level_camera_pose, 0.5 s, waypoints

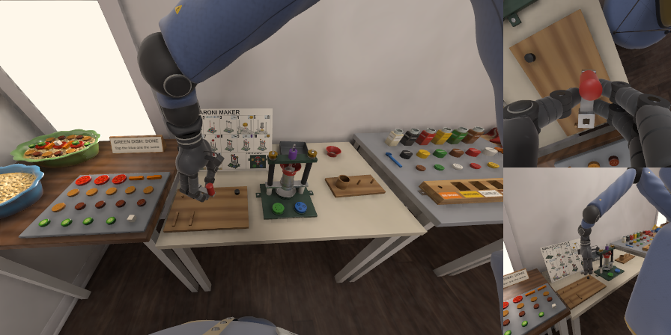R -150 408 350, 0 100 0, -43 0 -90, 12, tips 0 -18 176, 15 17 178, -15 17 177. Head 8 42. Camera 587, 0 67 74, 100 0 0
R463602337500600500457500410012t500500500i500500500m500500500 E500500

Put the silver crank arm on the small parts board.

R439627330500600500498500400000t500516492i500485495m500487496
